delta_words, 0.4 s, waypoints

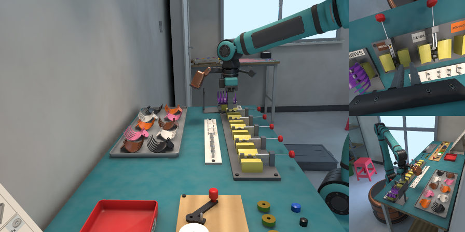R 215 297 1076, 0 100 0, -12 0 -99, 15. Camera 365, -2 29 96, 100 5 0

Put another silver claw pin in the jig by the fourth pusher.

R left 64 down 24 near 49 cw 1
